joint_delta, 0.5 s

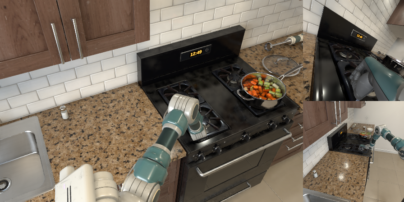R joints -1 104 -95 79 141 43 39, 121 -811 22, 33 -32 -89, 17 -91 39, 0, tips 21 44 81, 17 48 124, 6 44 74, -10 40 66, -22 39 60. Torso joints 779. Base. Camera -160 188 1166, 33 -64 -70, -89 -45 0

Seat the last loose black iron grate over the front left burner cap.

R499576486568480504526500t500500500i499503501m500500500r500500501l500500501 B500500500
